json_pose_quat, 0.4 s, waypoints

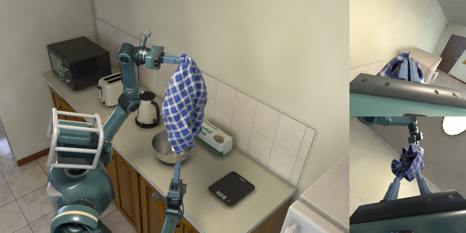R 442 -5 407, 10 47 88, -16 -86 48, 44. L 450 119 827, 97 -25 -4, -25 -97 0, 3. Camera 350 -957 1321, 6 82 -57, 100 -6 2
{"right": {"position": [0.442, -0.005, 0.407], "rotation": [0.093, 0.029, 0.245, 0.965], "gripper": 0.044}, "left": {"position": [0.450, 0.119, 0.827], "rotation": [0.087, 0.714, -0.093, 0.688], "gripper": 0.003}}

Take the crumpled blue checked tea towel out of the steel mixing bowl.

{"right": {"position": [0.451, 0.017, 0.458], "rotation": [0.019, 0.009, 0.204, 0.979]}, "left": {"position": [0.449, 0.119, 0.827], "rotation": [0.088, 0.714, -0.094, 0.688]}}
